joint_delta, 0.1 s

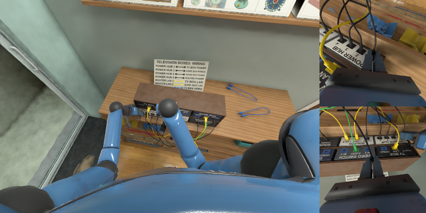R joints -26 0 133 -17 -109 28, 444 -104 217, 46 -9 -88, 19 98 0, 10. L joints -7 10 85 28 -78 -11, 544 50 39, 21 -50 -84, 33 85 -42, 10. Torso joints 702. Base. Camera 96 -11 833, 52 -9 -85, -17 -99 0

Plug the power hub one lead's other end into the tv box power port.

R499499501499499500490 L500489515500506500512 B500500500
